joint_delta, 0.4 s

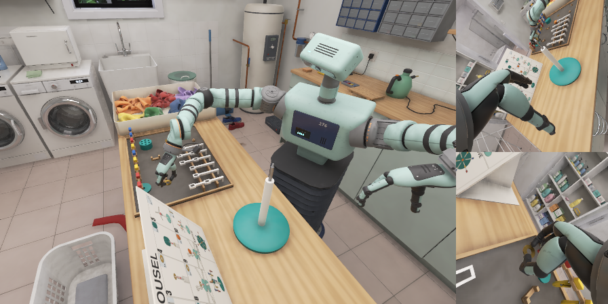R joints 80 69 -63 87 88 -68 55, 649 -290 79, 2 0 -100, 100 9 2, 10, tips 14 23 91, 15 54 92, 5 37 53. L joints -55 133 91 74 164 -97 -9, 503 294 309, 1 1 -100, -47 88 0, 81, tips 13 10 103, 18 -89 104, 3 -90 105. Torso joints 200. Base. Camera 935 231 647, -61 -51 -60, -66 75 2

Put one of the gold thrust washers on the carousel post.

R620495486557579367616490t500506497i501492496m500500500 L499500500500499501499500t500500500 B500500500
